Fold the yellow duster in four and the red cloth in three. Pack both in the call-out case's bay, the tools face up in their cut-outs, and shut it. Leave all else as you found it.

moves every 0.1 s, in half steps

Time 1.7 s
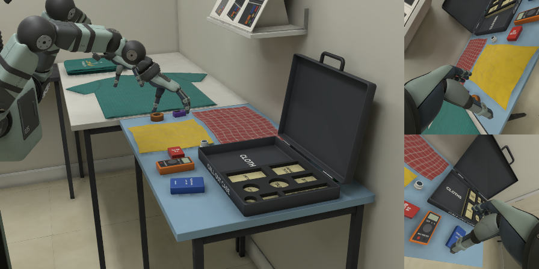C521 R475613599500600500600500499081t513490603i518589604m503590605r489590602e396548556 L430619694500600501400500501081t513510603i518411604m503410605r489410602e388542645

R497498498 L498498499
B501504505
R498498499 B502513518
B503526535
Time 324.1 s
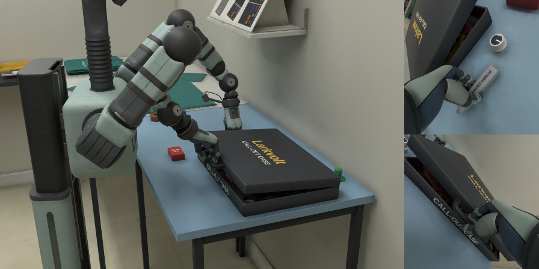C521 R501648579509600503594491531001t513530605i518544605m503544605r489543603e487553531 L522663661490594531472467590019t512477604i517446604m503446605r489448602e482557649

Lt500481494i500509497m501504499
hold
hold
Lt500490498i500504499m500502500r500502499
Lt499500500i499500500m499500500r500501500
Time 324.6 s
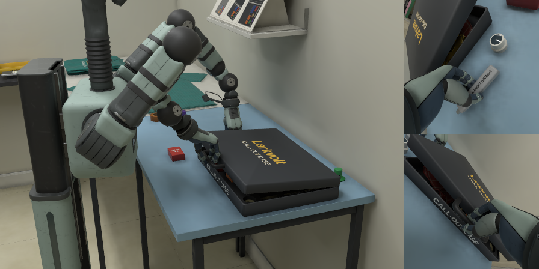C521 R501648579509600503594491532001t513530605i518544605m503544605r489543603e487553531 L522663661491595531472467590019t512478604i517446605m504446605r489448602e482557649

Lt500501500i500499500r500499500
Lm500499500
Lt500500499i500499500m500498500r500498500
Li500499500r500498500
Lt500504500i500495500m500494500r500495500
Lt500506500i500491500m500493500r500491500
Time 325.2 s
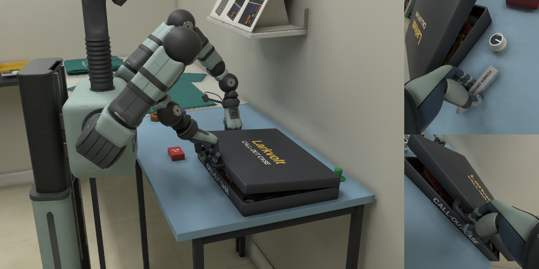C521 R501648579509600503594491531001t513530605i518544605m503544605r489543603e487553531 L522663661490594531472467590025t512481604i517444604m503443605r489445602e482558649

Lt500505500i501490501
Lt500502500i501490501m500494500
Li501491501
L498502496i501490501m500496501
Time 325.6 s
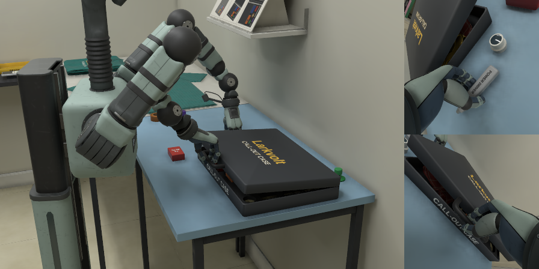C521 R501648579509600503594491532001t513530605i518544605m503544605r489543603e487553531 L522663661490594531472467590035t512485604i518439604m503437604r489437602e482557649

hold
Li501490501
hold
Li500490501
Li500490501m500498501
L498496496i500489501
L498484496
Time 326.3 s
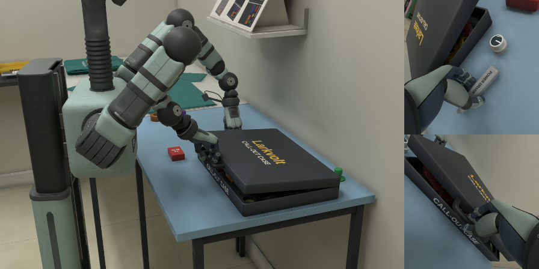C521 R501648579509600503594491531001t513530605i518544605m503544605r489543603e487553531 L522662661490595531472467590039t512485604i518432606m503435606r489437602e482557649

L499464497498500499500m500501500
L499444497495498497500i500503500
L498436492492494498500i500509500
L497436482489490496500m500501499
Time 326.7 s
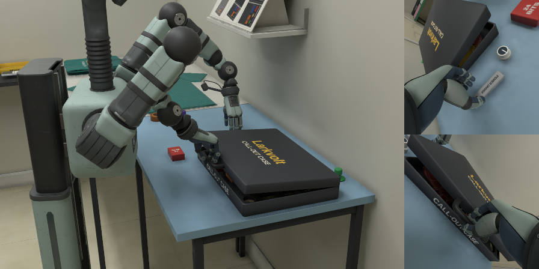C521 R501648579509600503594491532001t513530605i518544605m503544605r489543603e487553531 L522650660491596526468472591037t512485604i518433606m503436606r489437602e476552649

L498442468486486492500i500506499
L499450460483482490500m500501500
L501458452483478490500i500501500
L502464445484476488500
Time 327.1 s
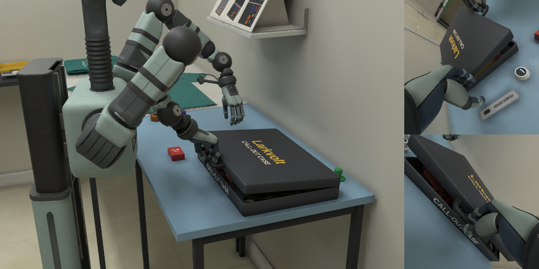C521 R501648579509600503594491531001t513530605i518544605m503544605r489543603e487553531 L522640650496599513453486587035t512485604i518437605m503437605r489437602e466546651

L506472443487478487500
L514482441490480489500
L523490442492480490500
L528494442492482490500
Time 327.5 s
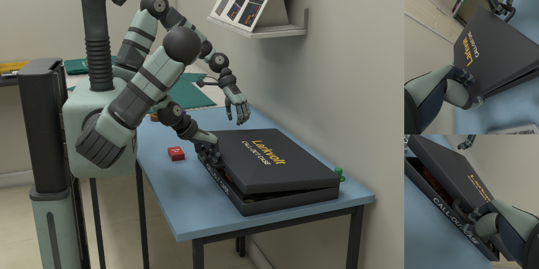C521 R501648579509600503594491532001t513530605i518544605m503544605r489543603e487553531 L527637638503600506439497580035t512485604i518437605m503437605r489437602e462543648

L533494445493484491500
L535494446496484491500
L538496448498486492500
L539496451498488492500
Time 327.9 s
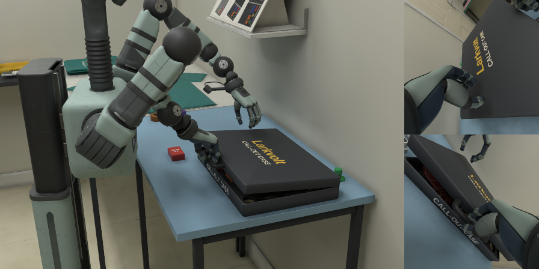C521 R501648579509600503594491531001t513530605i518544605m503544605r489543603e487553531 L535636626508600503431503572035t512485604i518437605m503437605r489437602e465543643

L540496452498490492500
L540498452497490493500
L540498452499492495500
L542498453499492495500
